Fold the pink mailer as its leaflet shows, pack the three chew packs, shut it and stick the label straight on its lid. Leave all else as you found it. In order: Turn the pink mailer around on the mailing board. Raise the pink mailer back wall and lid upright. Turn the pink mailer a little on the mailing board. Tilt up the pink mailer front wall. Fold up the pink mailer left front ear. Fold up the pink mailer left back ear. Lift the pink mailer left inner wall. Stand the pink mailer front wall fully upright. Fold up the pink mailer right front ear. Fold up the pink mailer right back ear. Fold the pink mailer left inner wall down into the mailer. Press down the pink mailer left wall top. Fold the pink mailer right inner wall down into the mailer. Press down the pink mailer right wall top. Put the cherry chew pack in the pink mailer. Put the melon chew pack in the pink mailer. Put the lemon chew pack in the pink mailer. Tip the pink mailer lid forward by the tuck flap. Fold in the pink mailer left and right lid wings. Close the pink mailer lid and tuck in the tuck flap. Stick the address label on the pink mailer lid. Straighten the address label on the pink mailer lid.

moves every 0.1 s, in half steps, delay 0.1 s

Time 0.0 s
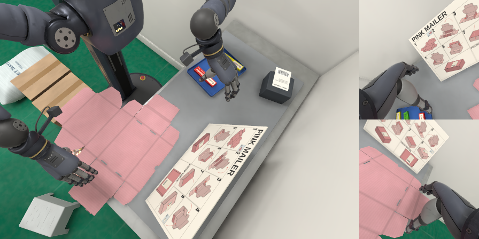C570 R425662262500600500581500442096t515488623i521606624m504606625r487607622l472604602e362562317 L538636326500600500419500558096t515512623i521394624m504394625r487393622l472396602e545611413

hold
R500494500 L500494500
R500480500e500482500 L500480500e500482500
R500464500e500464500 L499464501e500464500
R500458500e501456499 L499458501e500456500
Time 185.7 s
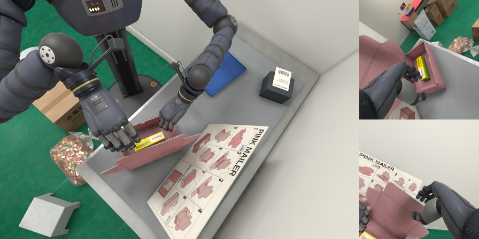C570 R477612276528592474548463421034t515522624i521571626m504571625r487572622l473574609e381619293 L501668307506599490583501556036t515479624i521428625m504428625r488427621l472425609e551633393

R555510484498520494500 L506596498500512500500
R517528493e510510505 L503590497
R497538497e486516505 L499564499
R494536500 L496538498
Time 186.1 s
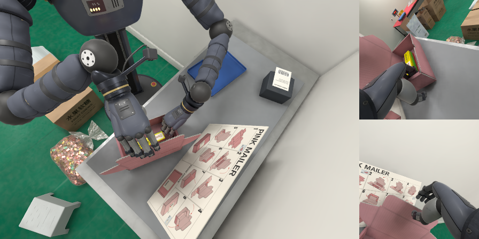C570 R488615272528591469537460416034t515522624i521571626m504571625r487572622l473574609e395619293 L503687307505599490587501549036t515479624i521428625m504428625r488427621l472425609e548639395

R497536500 L499526499
R501536499t500503501i500495500m500497501r500496500l499495500 L503530503
R504524496t500504501i500494500m500496501r500495500 L505532503i500496501
Rt500505500i500494500m500495500r500495500l500495500 Li500494502
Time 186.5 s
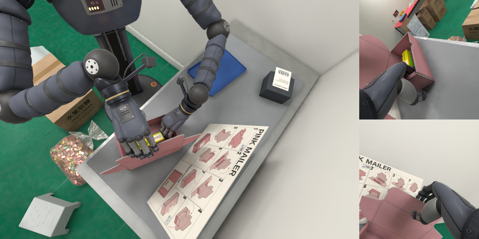C570 R487622273528591469537460416029t515524625i521567626m504569626r487569622l472571609e392624295 L501689306503599487587503549034t515479624i521432624m504428625r488427621l472425609e546640396

R503504495t500506500i500494500m500494500r500495500l500495500
Rt500506500i500494500m500494500r500495500l500495500
Rt500505500i500494500m500495500r500495500l500495500 Li501492503
Rt500506500i500493500m500494500r500495500l500495500 Lt501499500
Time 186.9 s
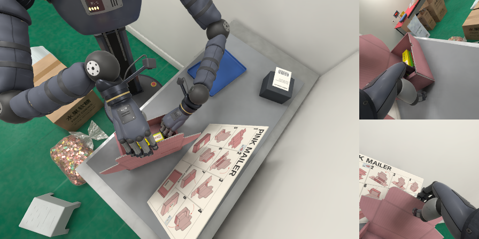C570 R487623273528591469537460416017t515530625i521562626m504563626r487563622l472566609e392624295 L501689306503599487587504549034t515479624i521432623m504428625r488427621l472425609e546641396

Rt500506500i500493500m500494500r500495500l500495500 Li501491503
Rt500506500i500493500m500494500r500494500l500496500 Li501489503
Rt500506499i500493499m500494499r500494500l500496500 Li501488503
Rt500506500m500494500r500494500l500496500 L507530505505500493500i501488503
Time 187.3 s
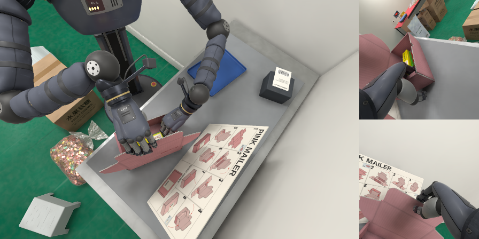C570 R487623273528591469537460416003t515537625i521555626m504556626r487557622l472560609e392624295 L501688306503599487587504549034t515478624i521432624m504428625r488427621l472425609e546641396

Rt500503499m500499500r500492500l500493500 Li501487503
Rt501509497i499494498m500499499l500491500 Li501487503
Rt501514494i499491497m500498498r501497499l500495500 Li501487503
Rt502517493i499492497m500498498r501496498l501499500 Li501486502
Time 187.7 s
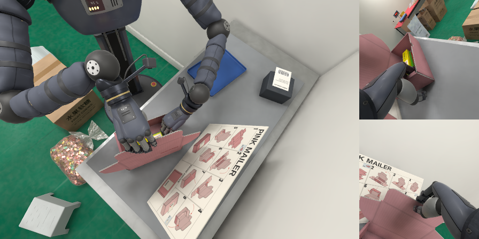C570 R487622273528591469537460416001t515536625i521552626m504553625r487551623l471553610e392624295 L502688306503599487587503549034t515478624i521430625m504428625r488427621l472425609e546640396

Rl502498499 Li501486502
R502504496497500497500r500498499l502498499 Li501485502
R495506510485500492500t501515495l501498499
R488510526472502487500r501497499
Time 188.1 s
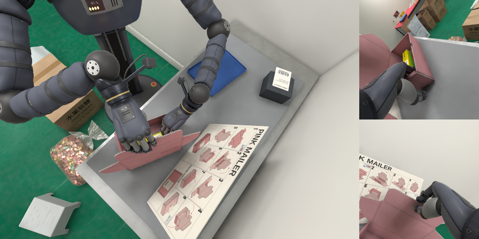C570 R486623274531589465537455419000t515537624i521551626m504552624r487551622l472554610e390625295 L502688306503599487587504549035t515478624i521430626m504428625r488427621l472425609e546640396

R485514535464502484500l501499500 Li501484501
R484520533463500482500e465534518
R485526532464500484500e463534519 Li501484501
R487534528464500484500e467538524
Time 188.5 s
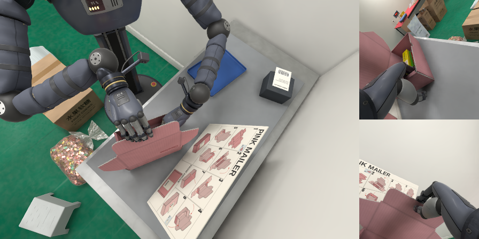C570 R483624282540572443530431434000t515538624i521552626m504552624r487551623l472555610e383632299 L502688306503599487587503549035t515478624i521429625m504428625r488427621l472425609e546640396

R490540522464502484500e470540526
R493550514464502484500e474538528 L500532500i501484501
R498558504465500485500l501496499
R500564497465500485500
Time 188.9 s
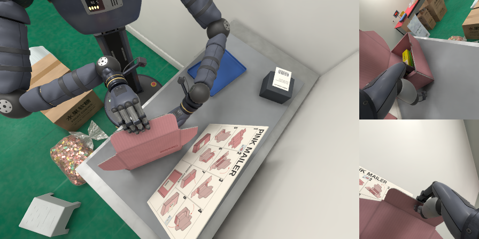C570 R481629287548548426520412456000t515539624i521553626m504553624r487552623l472554610e377639304 L502688307504599487587503549035t515478624i521428625m504428625r488427621l472425609e546640396

R504564489464502484500r501494497 Li502484502
R505560485464500484500
R508556479464500484500e509516513
R509548476470500487500t502514495r501495498e517510507 Li502483502
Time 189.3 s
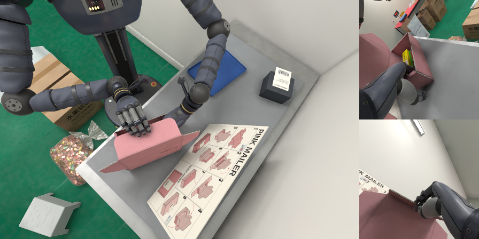C570 R481638286552520417508402482000t515538624i521552626m504553624r487552622l473552609e377645308 L502688306504599487587503549035t515478624i521428625m504428625r488427621l472425609e546640396

R507516483497500500500e504500499
R502484493529500512500e491492492
R500466494543500518500e489484488
R502462493544500520500e500480484
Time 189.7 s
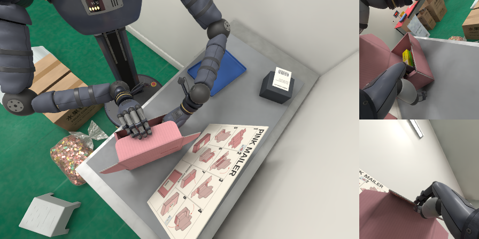C570 R482636285551530419512405472000t515538624i521552626m504553624r488552622l473551609e376643307 L502688306504599487587503549035t515478624i521428625m504428625r488427621l472425609e546640396

R504462486544500520500e511474479 Li501483502
R507464483541500517500t502511496i500495498m500499500r500497498e517474477
R505480488526500512500t500504499i500499499r500499500
R503496492t500499500i500501500m500501500r500501500l500501500
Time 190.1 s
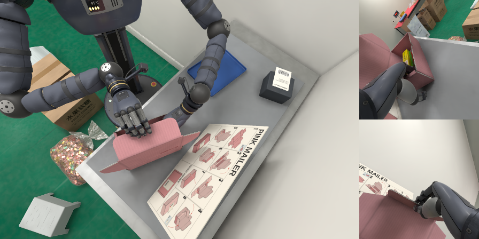C570 R482630284546556431523418448000t515538624i521552626m504553624r487552622l473551609e379638303 L502688306503599487587503549035t515478624i521429625m504428625r488427621l472425609e546640396

R502502493503500500500t500498500i500502500m500502500r500502500l500502500
Rt500497500i500503500m500504500r500504500l500504500
Rt500496500i500504500m500505500r500505500l500505500 Li501482501
Rt500489500i500514500m500512501r500516500l499514500
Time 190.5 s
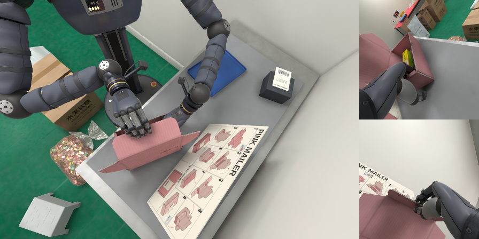C570 R482629284546557431523418448006t515534625i521555626m504556624r487556622l473555609e379638303 L502688306503599487587503549035t515478624i521428625m504428625r488427621l472425609e546640396

Rt500492500r500513500l500513500
Rr500508499l500510500
Ri500503500m500503500r500502499l500505500 Li501482502
hold
